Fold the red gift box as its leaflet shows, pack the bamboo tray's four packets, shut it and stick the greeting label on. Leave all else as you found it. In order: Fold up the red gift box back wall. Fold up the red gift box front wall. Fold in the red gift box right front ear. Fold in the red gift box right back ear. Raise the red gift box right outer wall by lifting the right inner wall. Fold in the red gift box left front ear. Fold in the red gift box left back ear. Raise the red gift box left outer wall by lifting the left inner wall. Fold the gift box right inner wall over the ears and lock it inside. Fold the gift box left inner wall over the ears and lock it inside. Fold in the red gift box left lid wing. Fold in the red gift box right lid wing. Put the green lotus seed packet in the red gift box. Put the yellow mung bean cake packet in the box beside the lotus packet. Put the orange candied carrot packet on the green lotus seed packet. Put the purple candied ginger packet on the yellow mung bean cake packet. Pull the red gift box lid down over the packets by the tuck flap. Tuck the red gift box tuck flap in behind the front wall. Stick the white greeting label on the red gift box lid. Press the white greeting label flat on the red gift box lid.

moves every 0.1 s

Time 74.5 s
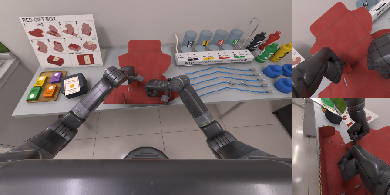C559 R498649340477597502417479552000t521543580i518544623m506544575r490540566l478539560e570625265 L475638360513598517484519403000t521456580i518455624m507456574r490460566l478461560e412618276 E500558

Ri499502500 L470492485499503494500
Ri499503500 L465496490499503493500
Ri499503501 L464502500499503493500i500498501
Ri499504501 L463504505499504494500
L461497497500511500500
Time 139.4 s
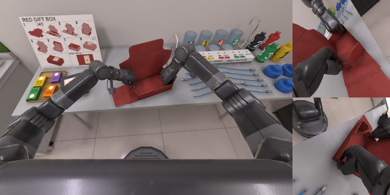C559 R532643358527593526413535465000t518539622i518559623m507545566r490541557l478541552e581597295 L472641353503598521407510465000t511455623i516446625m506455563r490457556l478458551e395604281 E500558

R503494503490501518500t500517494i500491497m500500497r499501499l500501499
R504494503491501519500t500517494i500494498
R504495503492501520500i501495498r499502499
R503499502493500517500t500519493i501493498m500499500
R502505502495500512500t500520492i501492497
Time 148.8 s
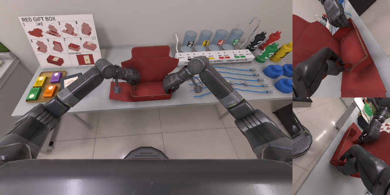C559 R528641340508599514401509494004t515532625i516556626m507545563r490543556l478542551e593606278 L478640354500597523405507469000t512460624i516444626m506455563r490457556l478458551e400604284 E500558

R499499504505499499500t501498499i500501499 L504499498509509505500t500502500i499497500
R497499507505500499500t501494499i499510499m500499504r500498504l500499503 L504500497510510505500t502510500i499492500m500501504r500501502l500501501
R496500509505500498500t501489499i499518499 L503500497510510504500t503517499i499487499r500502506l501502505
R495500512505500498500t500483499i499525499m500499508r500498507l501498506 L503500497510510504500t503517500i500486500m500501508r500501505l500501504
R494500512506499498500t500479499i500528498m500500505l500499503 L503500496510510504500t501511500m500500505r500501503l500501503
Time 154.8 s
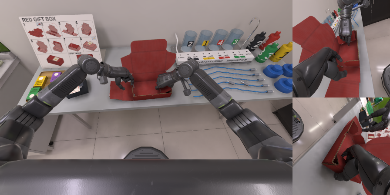C559 R521647351510594532401513494043t514505624i514581625m506544572r490540565l479540558e586609280 L468630344520598493418512444021t515478624i515428625m506457574r490460566l479460559e387598278 E500558

L456491499490478487500
L453499498489479486500
L452505496488479486500
L451512495489480485500
L453518495489481485500
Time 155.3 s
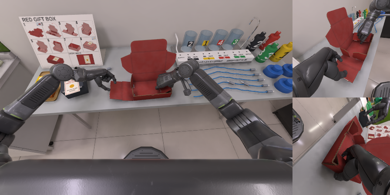C559 R522647351510594532401513494043t514505624i514581625m506544572r490540565l479540558e587609280 L446629342545588487447515417021t515478624i515428625m506457574r490460566l479460559e374595261 E500558

L455528495490482484500
L460532496492484485500
L474524497495490490500
L489510499
L499501501500499499500
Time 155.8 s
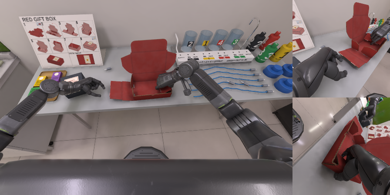C559 R522647351510594532401513494043t514505624i514581625m506544572r490540565l479540558e587609281 L432639341564576490469514406021t515478624i515428625m506457574r490460566l479460559e372597250 E500558

hold
hold
L501500500
L505503501499499502500t500506500i500494500
L513509501497497506500t500512500i500489500
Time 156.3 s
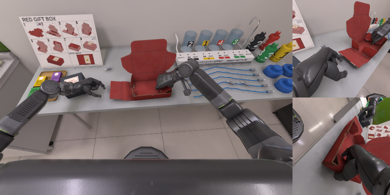C559 R522647351510594532401513494043t514505624i514581625m506544572r490540565l479540558e587609280 L432640341563577490470513405025t515481624i515425625m506457574r490460566l479460559e372597249 E500558

L517514502495496507500t500516500i500484500
L516516501494497505500t500518500i500482500
L515514501494498502500t500513500
L516507501496499500500
L517498502499498499500
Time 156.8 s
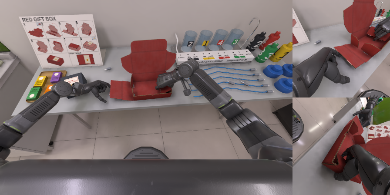C559 R522647351510594532401513494043t514505624i514581625m506544572r490540565l479540558e587609280 L440646341560579486473503404055t515501624i515405625m506457574r490460566l479460559e374599253 E500558

L516489504501498499500
L518483504502497500500
L520479503503497502500
L523479501504497504500
L526481501504497506500
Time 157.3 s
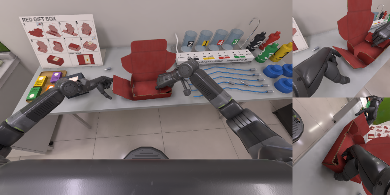C559 R522647351510594532401513494043t514505624i514581625m506544572r490540565l479540558e587609280 L449638342558581493478507403056t515501624i515405625m506457574r490460566l479460559e374598256 E500558

L530484501504497507500
L531487502504497508500e513510514
L529489502504497509500
L527491502504497510500
L526492501504496510500
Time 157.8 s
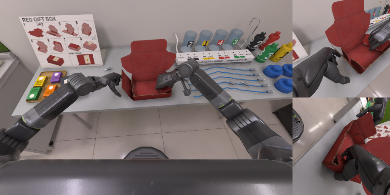C559 R522647351510594532401513494043t514505624i514581625m506544572r490540565l479540558e587609280 L463633343545589502482511402056t515501624i515405625m506457574r490460566l479460559e380603262 E500558

L524493501503496510500
L522494501502496510500i499500500
L520495502502497509500
L515489504501496508500
L508480506499494508500i501500500
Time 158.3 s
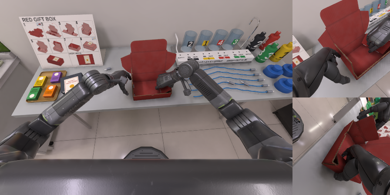C559 R521647351510594532401513494043t514505624i514581625m506544572r490540565l479540558e586609280 L471629344531595507488512401055t515501624i513406625m506457574r490460566l479460559e391609270 E500558

L503469508498492508500
L502464509497490509500i502499500
L503467510495489510500
L505476511494490509500
L506495511494490507500i501499500
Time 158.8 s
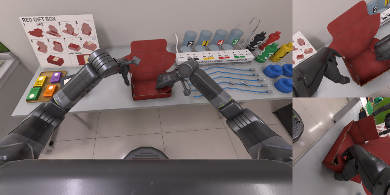C559 R521647351510594532401512494043t514505624i514581625m506544572r490540565l479540558e586609280 L473615348516599505503504400055t515501624i515405625m506457574r490460566l479460559e402605286 E500558

L507517510495489503500
L506532508497491501500
L503540505
L500531503499498500500t504497501i498498500
L499518501i498499500
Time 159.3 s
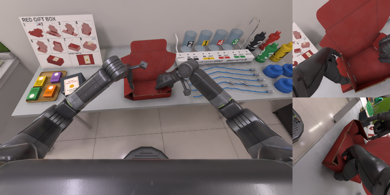C559 R521647351510594532401513494043t514505624i514582625m506544572r490540565l479540558e586609280 L475627350514599502513501401058t516503624i516404626m506457574r490460566l479460559e408608286 E500558

Li499500500
Lt501496500i500501500
Lt500497500
L498498500500500501500t500497500
L495487500500500505500e500490510
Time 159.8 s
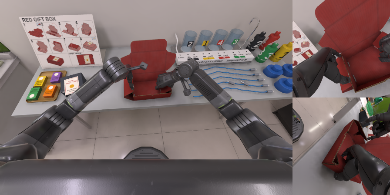C559 R521647351510594532401512494043t514505624i514582625m506544572r490540565l479540558e586609280 L474628350513599502513500401055t516501624i515405626m506457574r490460566l479460559e408609285 E500558

L492475500499500510500
L494466500499500513500t499498501
L499465500498500512500
L507471501498500511500
L511481502498500510500t500501500
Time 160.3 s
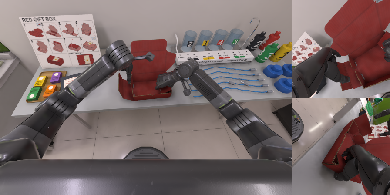C559 R521647351510594532401512494043t514505624i514581625m506544572r490540565l479540558e586609280 L473613350494600500513501401053t515499625i515405626m506457574r490460566l479460559e413600295 E500558

L509491501499500507500t500502499
hold
L500499500
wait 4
L499500500
hold
hold
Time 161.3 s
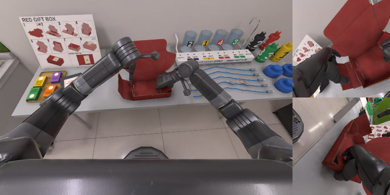C559 R521647351510594532401512494043t514505624i514582625m506544572r490540565l479540558e586609280 L475612350490599499513501401055t515501624i515405626m506457574r490460566l479460559e417598299 E500558

L498515500501500496500
L497530500501500492500
L496540499501500490500
L497536499501500490500e484518478
L498528500e488512484
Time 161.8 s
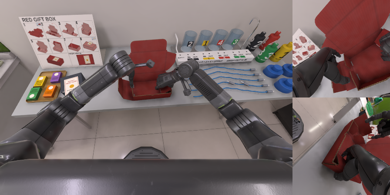C559 R521647351510594532401512494043t514505624i514582625m506544572r490540565l479540558e586609280 L475625350501600501513501401055t515501624i515405626m506457574r490460566l479460559e412605291 E500558

L499520500501500497500e494507490
L499514501
L500512500
L500507500
hold
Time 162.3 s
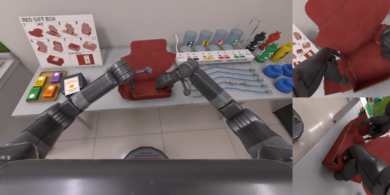C559 R521647351510594532401512494043t514505624i514582625m506544573r490540565l479540558e586609280 L475632350503600502513501401055t515501624i515405626m506457574r490460566l479460559e410608287 E500558

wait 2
L499502500
L499504500
L498505500
L499504500
hold
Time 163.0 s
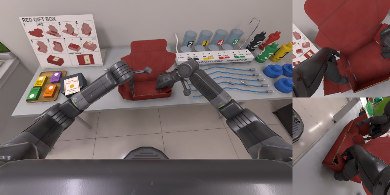C559 R521647351510594532401512494043t514505624i514582625m506544573r490540565l479540558e586609280 L475633350504600501513501401056t515502624i515405626m506457574r490460566l479460559e410608287 E500558

hold
Lt500493501i500504500
hold
L500504499i500504500
Li500505500
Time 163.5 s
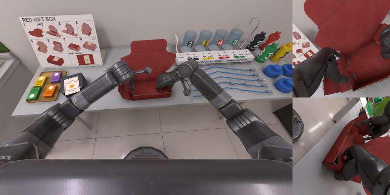C559 R521647351510594532401512494043t514505624i514582625m506544573r490540565l479540558e586609280 L475633350504600501513501401051t514498625i515407625m506457574r490460566l479460559e410608287 E500558

hold
Lt501496500i500505500
Li500505500
hold
L499504500t500495500
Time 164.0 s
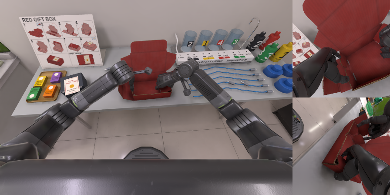C559 R521647351510594532401512494043t514505624i513582625m506544573r490540565l479540558e586609280 L475633350504600501513501401048t515497624i515411625m506457574r490460566l479460559e410608287 E500558

Lt500492500i500509500
Lt501477499i501524499m500500497r500500498l500500498
Lt502463495i503537494r500500497
Lt502470495i502526495m500500497l500500497
L499502501t500514500i499481501m500500502r500500502l500500501
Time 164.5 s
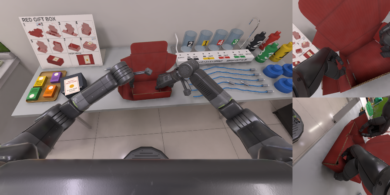C559 R521647351510594532401512494043t514505624i514582625m506544573r490540565l479540558e586609280 L475634350503600501513501401000t516464621i517444621m506457571r491460563l479460557e410608287 E500558

L500501500t499527503r500500502
L500500500
R499500500500500500500 L499500500t500515501
Lt500514500i500497500l500501501
R499500500 Lt500513500
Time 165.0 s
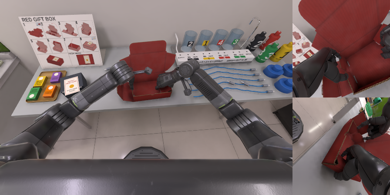C559 R521647351509594532401511494042t514507624i515583626m506544573r490540565l479540558e587609280 L475633350504600501513501401040t515490624i515413625m506456574r491460565l479461559e410608287 E500558

Lt500510500
Lt500509500
Rt501503500i501499500 Lt501507500i500501500
Rt501508500i501494499m500499499l500500499
R500503498500500499500t501515500i501487499m500500497r500500497l500500498 L501503497
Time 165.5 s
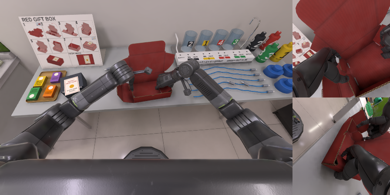C559 R521647351509594532401512494037t515510624i515580625m506544573r490540564l479540558e587609280 L475633350504600501513501401046t515496624i515414625m506456574r491460565l479461560e410608287 E500558

R500507496499500498500t501516499i501485498 L502504495t501503500
R499508495499500497500t501508500i501494500m500500497l501500498 L503504494t501501500
Rt501503500i500503500m500500497r500500497l501501498 L502505495
R498507495t502500500i500507501m500500497l501501498 Lt501502499
Rt502499500i500509501m500500497r500501497l500500498
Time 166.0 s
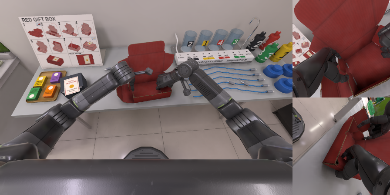C559 R521647351511594532401514494029t513513624i515571624m506545568r490540560l479540555e586608280 L476633349504600501513501401042t515493624i515414625m506456574r491460565l479461560e411609287 E500558

Rt502498500i500510501r500501499l500500499
Rt502498500i500511501m500499500r500501500 Lt500504500
Rt501498500m500499502r500500502l500500502
Rt501498501i500512502m500499503r500500503 L499501497t500506500i500498500
Rm500500504l500499503 L500497498t499511500i500494500
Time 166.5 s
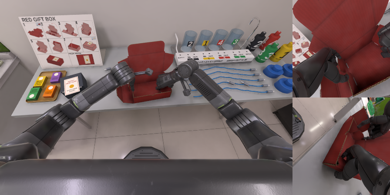C559 R521647351511594532401514494033t514509624i515571624m506543568r490541562l479540556e586609280 L476634349504600501513501401043t516492624i515413625m506456574r491460565l479461560e411609286 E500558

Rt501499500r500500502 L500492497501499500500t499512500
Ri500512501m500500503r500499502 L499491493500496500500t499512500
Rl501500501 L497494489500492500500t500507499
Rm500500502 L496498489500491500500t500497500
Rr500500501 L497500491500493500500t500494500
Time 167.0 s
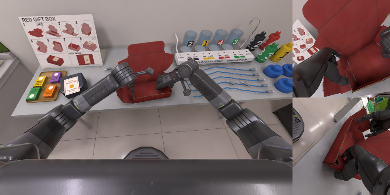C559 R521647350511594532401514494035t514509624i515573624m506543572r490540564l479539558e586609280 L475631345503600502522501403056t515503624i515408625m506456574r491460565l479461560e412609286 E500558

Rl500500501 Lt500494501
Rm500500501
hold
hold
hold
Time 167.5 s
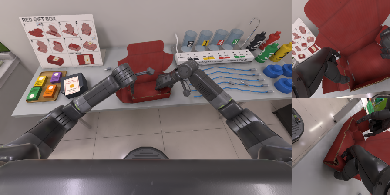C559 R521647350511594532401513494037t515509624i514576624m506544572r490540565l479539558e586609280 L475631345503600502524501403051t515499625i515408625m506456574r491460565l479461560e413610286 E500558

hold
hold
hold
Ri501507501 L501500500
hold
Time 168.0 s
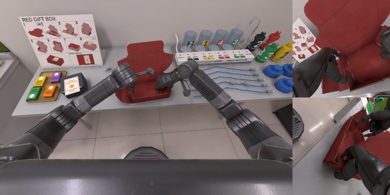C559 R521647350510594533401513494037t515509624i514577624m506544573r490540565l479539558e586609280 L475631345503600502524501403051t515499625i515408625m506456574r491460565l479461560e413610286 E500558

Rt500504500i501502501
Rt500501500i501506501
L499499500
Rt500503501i501502501 L497499500
L493499499500498500500
Rt500503500 L492501499
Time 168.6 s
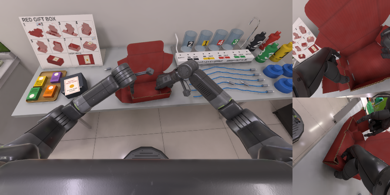C559 R521647350510594532401513494034t515511625i514577625m506544573r490540565l479539558e586609280 L474631345503600502525501403051t515499625i515408625m506456574r490460565l479461560e412610286 E500558

L495503500
L498504500
L500504500
L500503500
hold
hold
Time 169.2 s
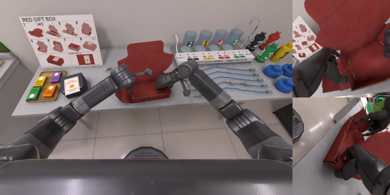C559 R521647350510594532401513494033t515512624i514577625m506544573r490540565l479539558e586609280 L473633345503600501526500403051t515499625i515408625m506456574r491460565l479461560e411611285 E500558

Li500501500
L500503500t500496500i500506500m500500499l500500499
Lt501491501i501510501m500500497r500500497l501500497
hold
Lt501491500i501508500m500500497l501499497
Lt501496500i500504500m500500497r500500497l501499497
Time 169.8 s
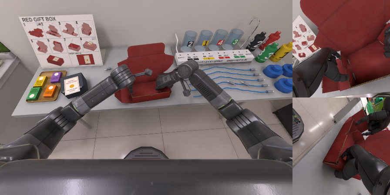C559 R521647350510594532401513494033t515512624i514577625m506544573r490540565l479539558e586609280 L473633345503600502526501403039t515491625i516417626m506456570r491460563l479461556e411611285 E500558

L500502500i499501500m500500497
Lt500501500i499498500m500500497l500499498
Lt500502500i500497500r499499499
Lt500503500i500496500m500500501r499499500l500500501
Li500496500m500500502r499499501
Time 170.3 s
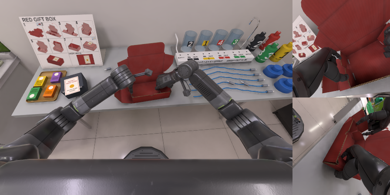C559 R521647350510594533401513494033t515512624i514577625m506544573r490540565l479539558e586609280 L473633345503600502526501403040t515491625i515416626m506456568r490459560l479460555e411611285 E500558

Lt500503500m500500503r500500502l500501502
Li500497500m500500503r500500503l500501502
hold
L501503500499502500500t500502500i500498500m500500502l500500502
L502503500499504500500r500500501
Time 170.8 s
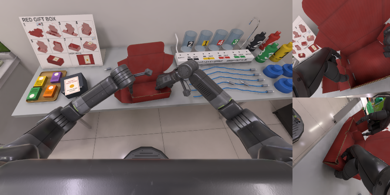C559 R521647350510594533401513494033t515512624i514577625m506544573r490540565l479539558e586609280 L473633345504600501524500403043t515493625i515413626m506457572r490460564l478461557e411611285 E500558

L502503501499506500500
L502503501499507500500t501500500i501501500
L501503500499506500500t501496500i501505500m500500498r500500499l501500499
L501503500t501493500i501507500m500500497r500500497l501499498
L500503500499501500500t500495500i500505500m500500497
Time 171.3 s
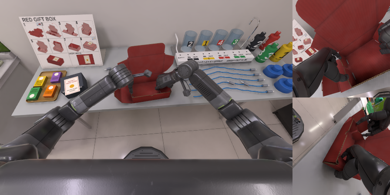C559 R521647350510594532401513494033t515512624i514577625m506544573r490540565l479539558e586609280 L474633345504600500517499401039t515490625i515416626m506456570r490460562l479460557e410610285 E500558

Lt500499500i500501500m500500497r500500497l500500498
Lt500502500i500498500r500499498l500500498
Lt500503500i500496500m500500499r500499499l500500499
R502507499 Lt500504500m500500501r500499501
R502503499 Li500496500m500500502r500500502l500500502
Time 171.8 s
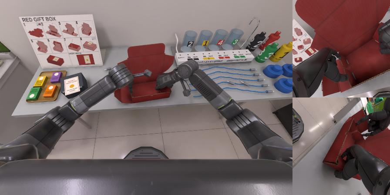C559 R521647350510594532401513494033t515512624i514577625m506544573r490540565l479539558e586609280 L474633345504600500517499401041t515492625i515415626m506456568r490459561l479460555e410610285 E500558

R502498499499499498500 Lm500500503r500500502
R502493500499496498500 Lt500502500m500500503r500501502
R502489501500493498500 Li500497500l501501502
R502486502500492498500t500498500i500503500m500500502r500500502l500500501 Lr500500502
R501487501500493498500t500496500i500505500 Lm500500501
